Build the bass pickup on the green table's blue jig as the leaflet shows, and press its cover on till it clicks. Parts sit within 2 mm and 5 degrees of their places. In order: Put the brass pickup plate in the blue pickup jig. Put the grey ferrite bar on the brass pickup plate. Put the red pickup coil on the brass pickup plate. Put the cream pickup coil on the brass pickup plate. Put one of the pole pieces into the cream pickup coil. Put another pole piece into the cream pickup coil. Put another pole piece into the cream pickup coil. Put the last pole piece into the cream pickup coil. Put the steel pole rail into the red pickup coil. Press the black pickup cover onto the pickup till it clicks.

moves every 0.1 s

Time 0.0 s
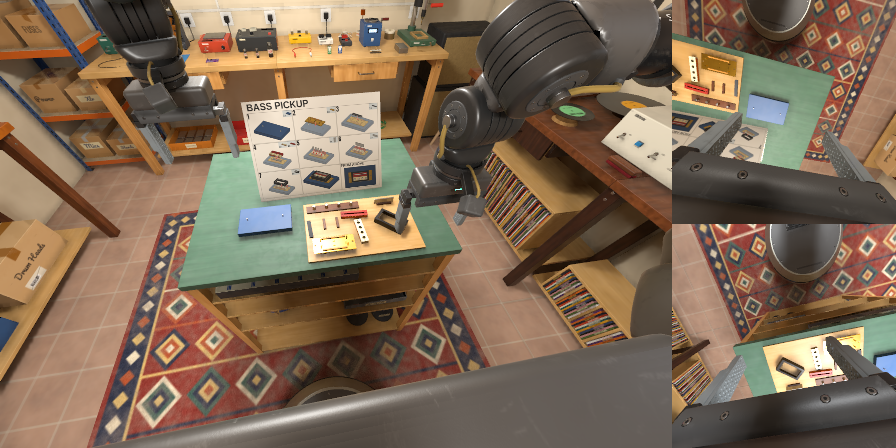C552 R547590324500600500401500484110e607514325 L439567347500600500401500483110e405492295 E491551

hold
B501500496
B504500485
B508500470
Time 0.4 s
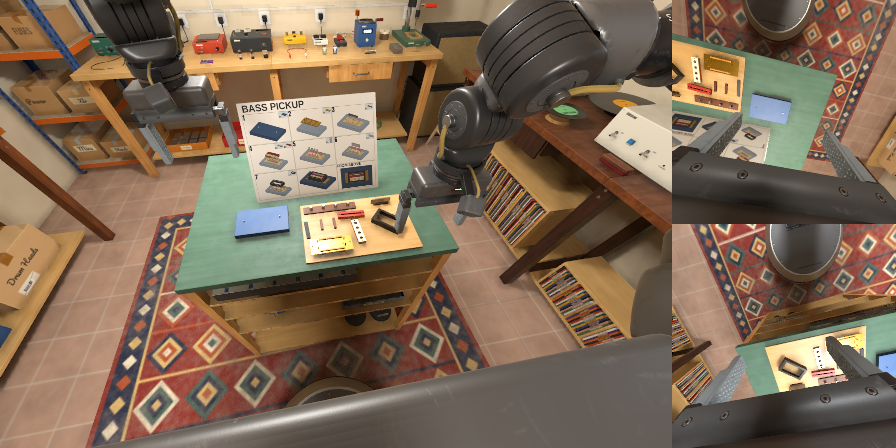C552 R547590325500600500401500484110e606514326 L439567347500600500401500483110e405492293 E491551

R502501501 L502500502 B511500456
B514499445
L503500501 B517499436
R502500500 B519499431
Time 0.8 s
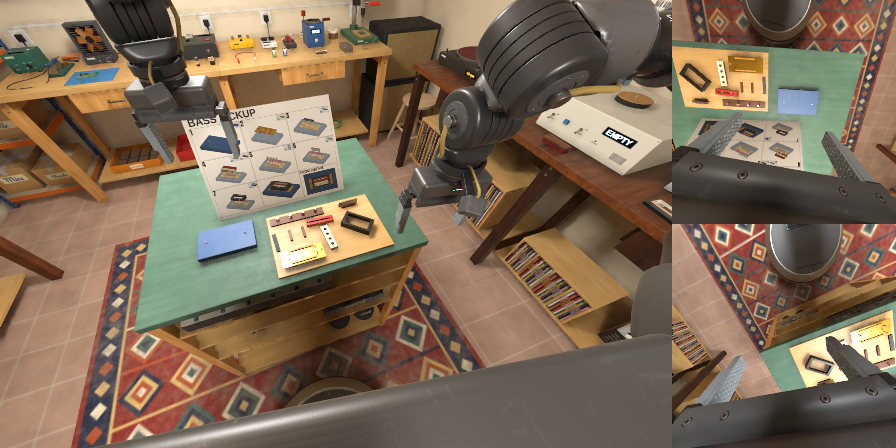C552 R547590324500600500401500484110e604514326 L439567347500600500401500483110e404492291 E491551

L501500500 B519499430
R500499499 B518499429
B517499432
B516499440
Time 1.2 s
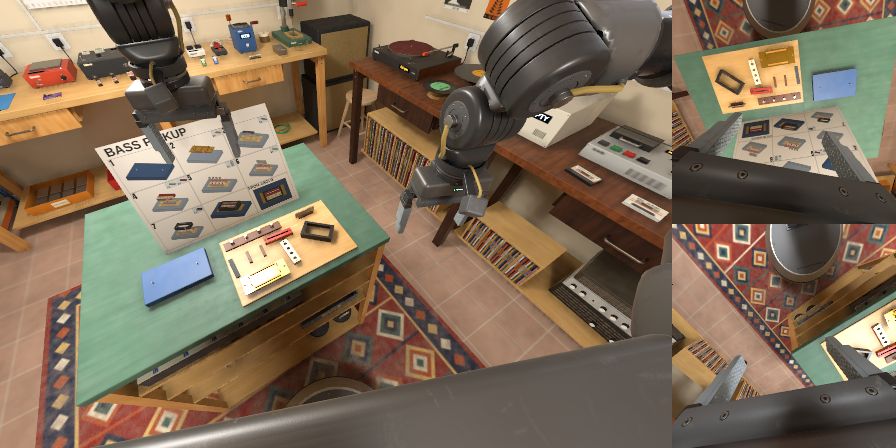C552 R547590324500600500401500484110e605514326 L440567347500600500401500483110e404492291 E491551

B514499449
B510499462
R498500499 B506500476
L497499498 B503500490
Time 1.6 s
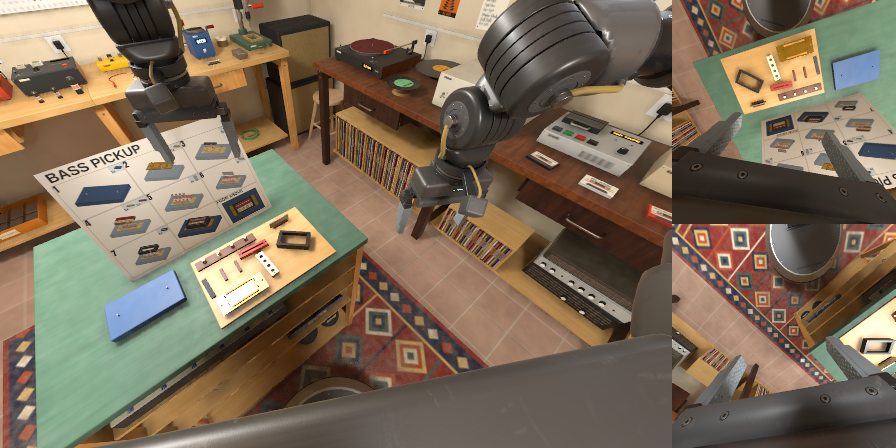C552 R547590324500600500401500484110e606514325 L439567347500600500401500483110e405492294 E491551

R497499499 L497499497
hold
hold
R501500500
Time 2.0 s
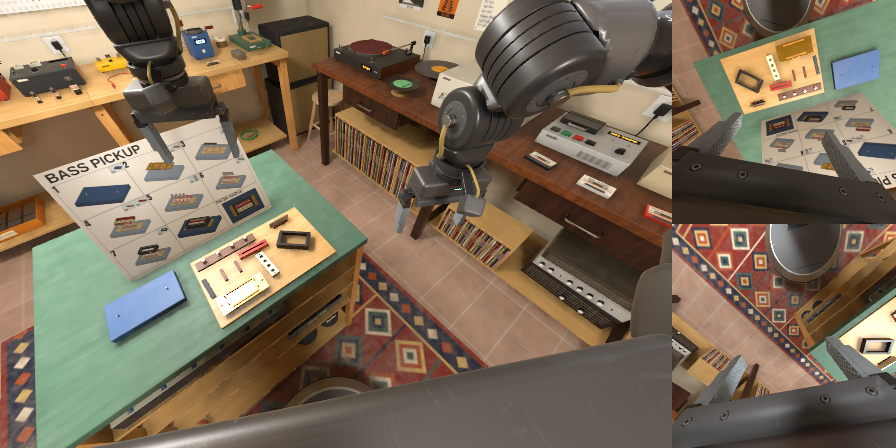C552 R547590325500600500401500484110e607514325 L439567347500600500401500483110e406492295 E491551

hold
hold
hold
hold
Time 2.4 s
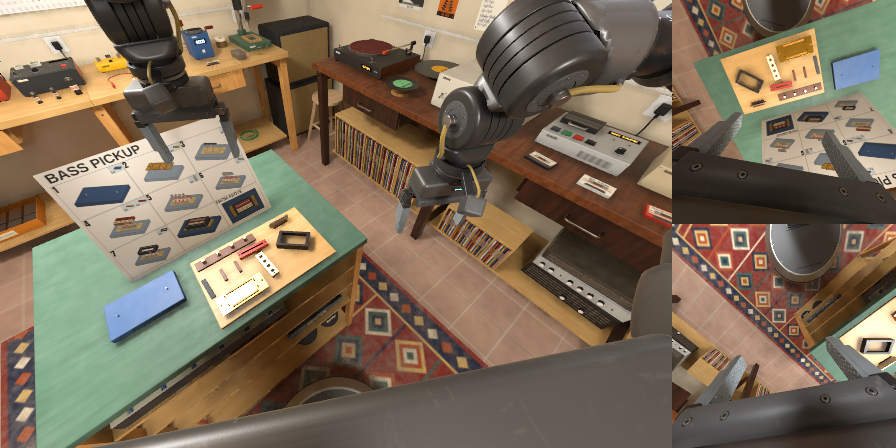C552 R547590324500600500401500484110e607514325 L439567347500600500401500483110e405492295 E491551

E507501
E529503
E561506
E588509
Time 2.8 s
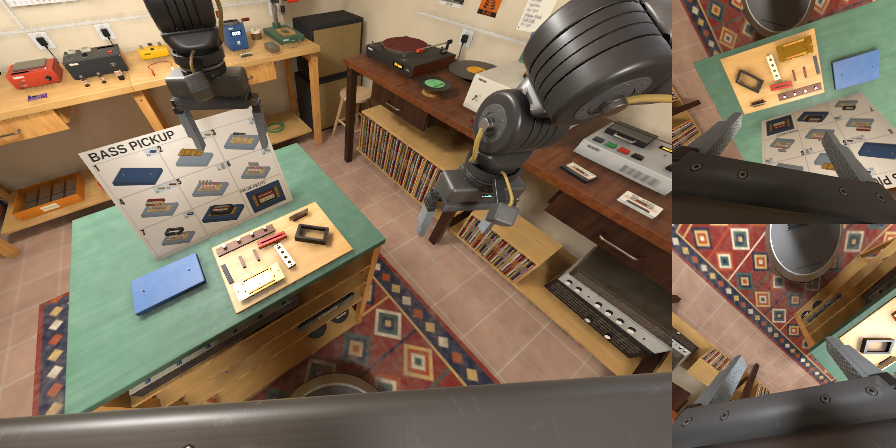C553 R561590317500600500400500499110e620514308 L458567355500600500400500499110e416491309 E499552

E598510
E587509
E558506
hold
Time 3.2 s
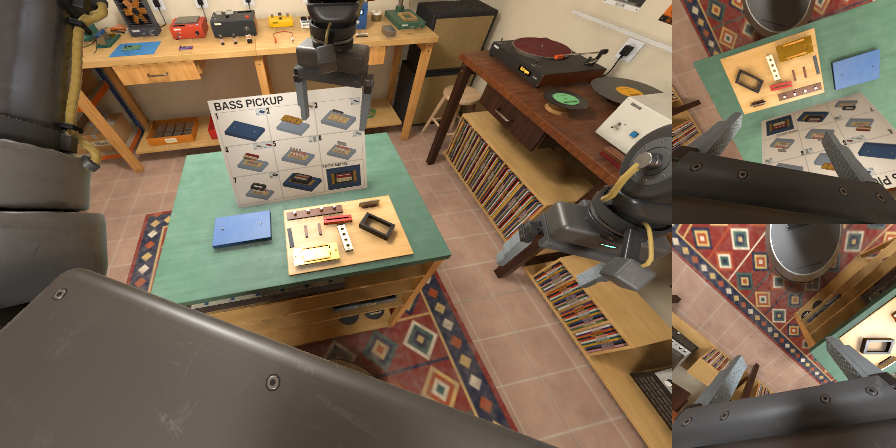C555 R585589294500600500405500531110e639513266 L500566364500600500405500531110e446491333 E518554

hold
hold
hold
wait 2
L499503496500502500460
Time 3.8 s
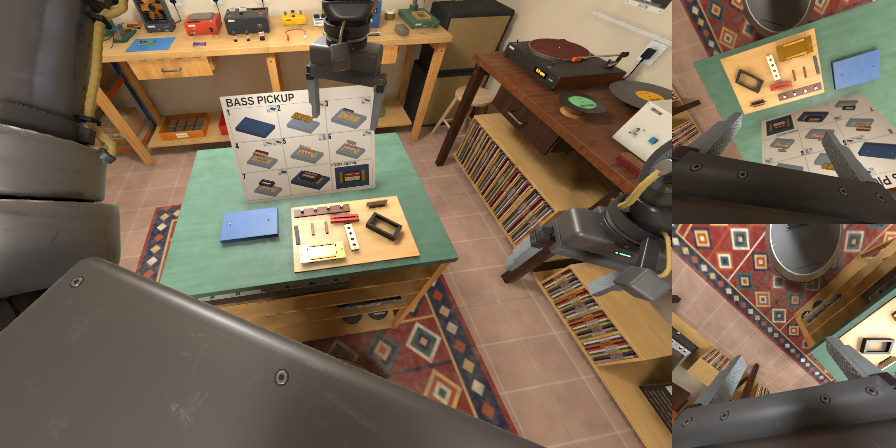C555 R588589290500600500406500535110e640513261 L506566364500600500406500535110e450491335 E521554

L497507492500505500460e493497499
L494513485500509500460e488496498
L491519480500512500500e485500501
L489528474500515500471e482508506
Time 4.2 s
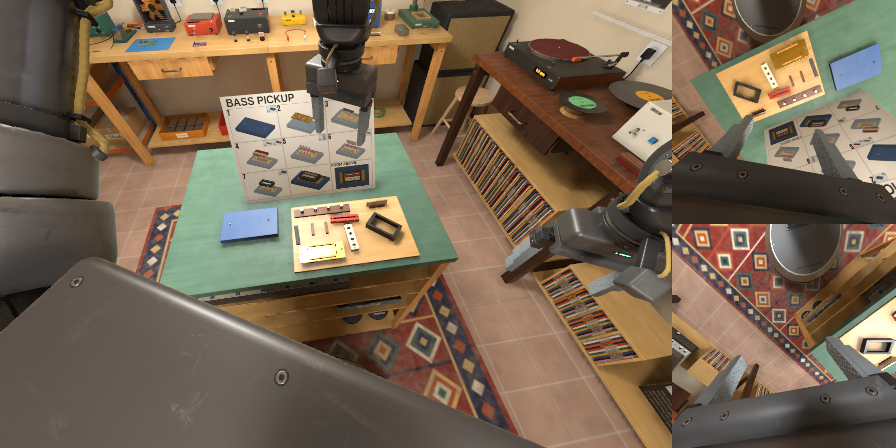C555 R588589290500600500406500535110e640513261 L503573357500600500412500547073e446490335 E521554

L488535470500519500500e483513509
L488539470500521500500e485520513
L489541472500521500500
L491543473499521500500
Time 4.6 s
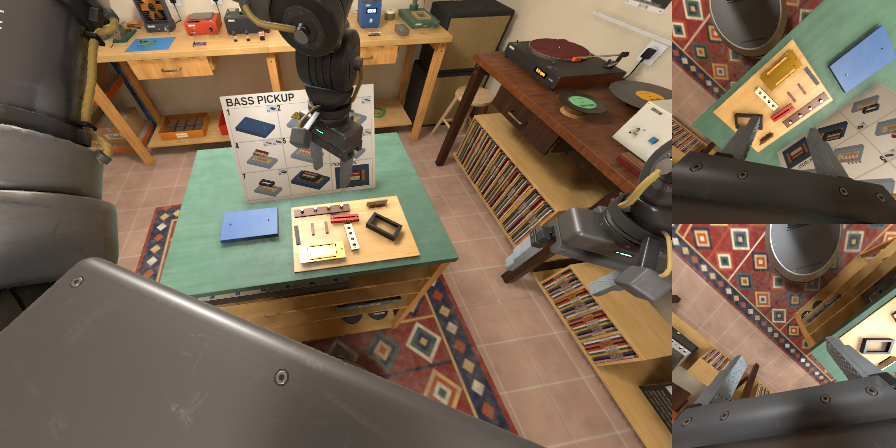C555 R588589290500600500406500535110e640513261 L499589345500600501429499571066e441497340 E521554

L491543476499521500500
L492545478500521500500
L492547480500521500500e507526513
L494548483500521500500e510528513
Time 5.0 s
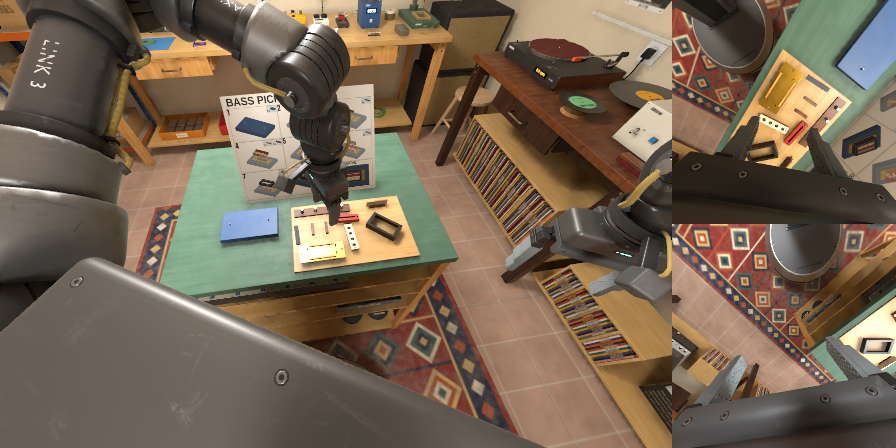C555 R588589290500600500406500535110e640513261 L495608336500600500454499589066e442508346 E521554

L494548486500521500500e511532513
L496544489500519500500e510533512
L497540492500517500500e509531510
L498533496500513500500e507526507
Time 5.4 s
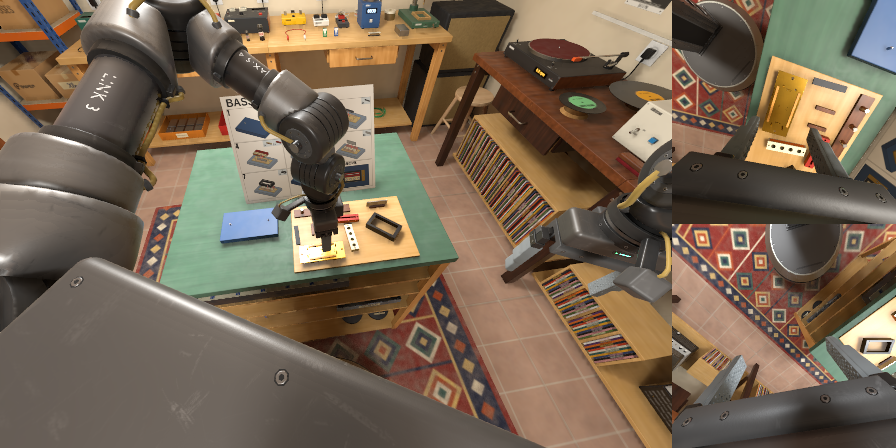C555 R588589290500600500406500535110e640513261 L494626332500600500478500598066e446521350 E521554

L499526498500509500500e505521505
L499517499500505500500e503514503
L500510499
L500504500
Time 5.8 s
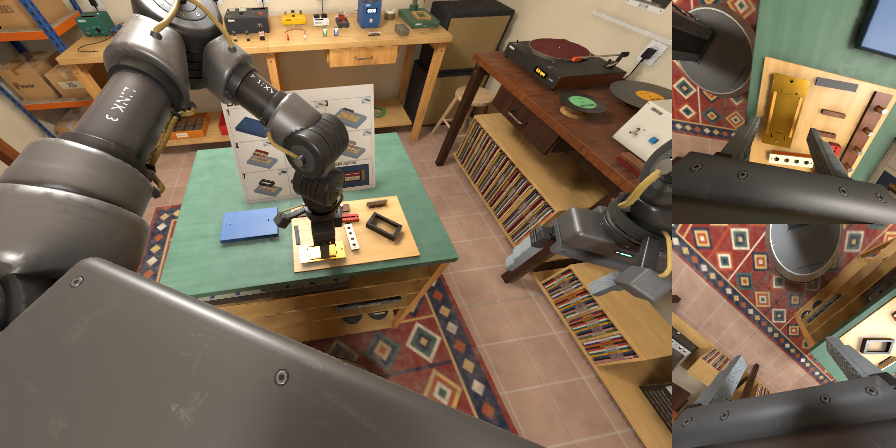C555 R588589290500600500406500535110e640513261 L494632332500600500485500599066e448527352 E521554

hold
hold
L498501498
L496504497
L496511498
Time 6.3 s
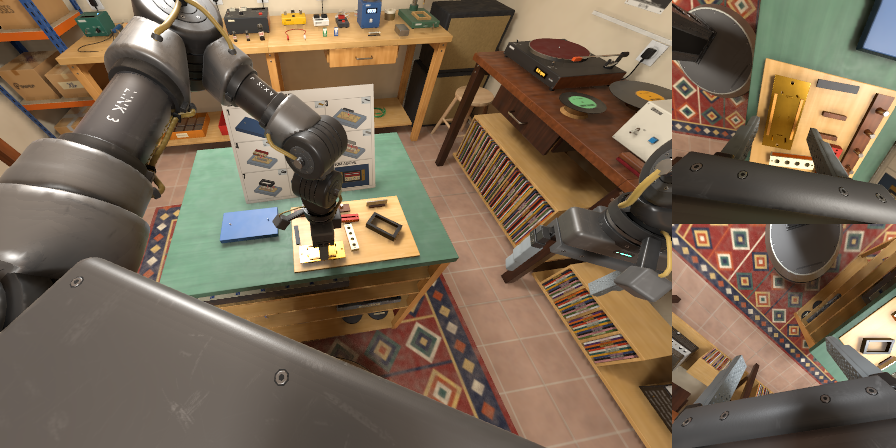C555 R588589290500600500406500535110e640513261 L493633331500600500485500599066e448528352 E521554

L498517500
L500518500
L500515500
L500510500
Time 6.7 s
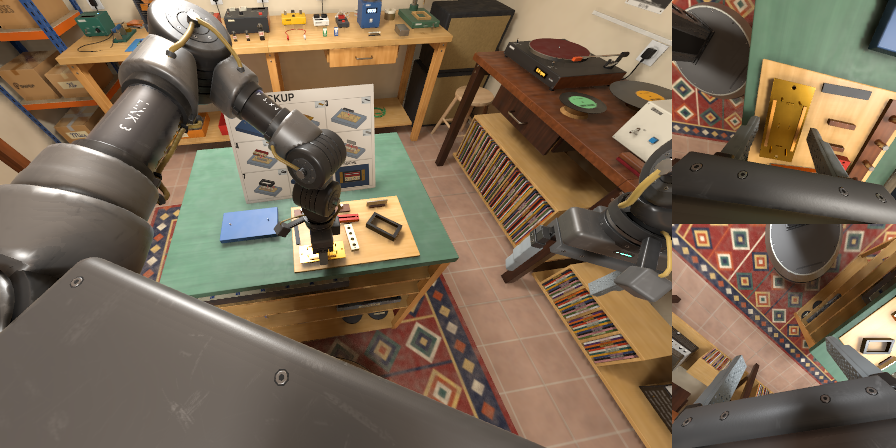C555 R588589290500600500406500535110e640513261 L492639331500600500485500599066e448534353 E521554

L500506500
hold
hold
hold
L500500500500500500460
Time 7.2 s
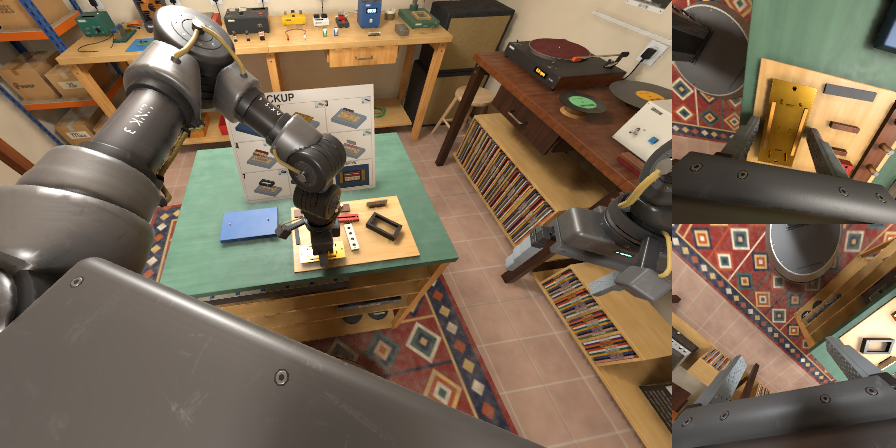C555 R588589290500600500406500535110e640513261 L492641331500600500485500599066e449535353 E521554

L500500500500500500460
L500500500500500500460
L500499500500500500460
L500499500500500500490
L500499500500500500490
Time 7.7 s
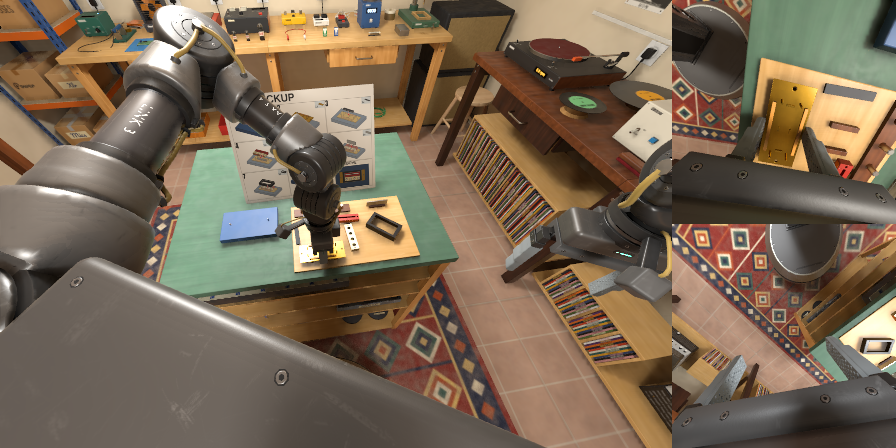C555 R588589290500600500406500535110e640513261 L492641331500600500485500599051e449535353 E521554

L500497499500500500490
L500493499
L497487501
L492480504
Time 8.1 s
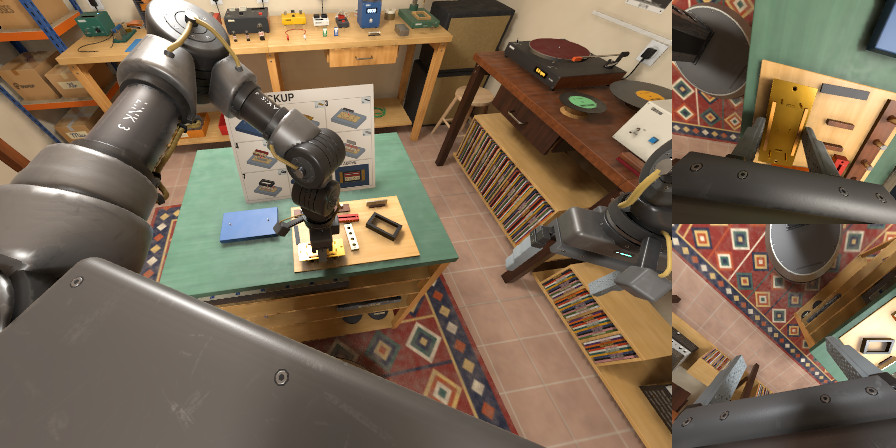C555 R588589290500600500406500535110e640513261 L492639331500600500485500599051e448533353 E521554

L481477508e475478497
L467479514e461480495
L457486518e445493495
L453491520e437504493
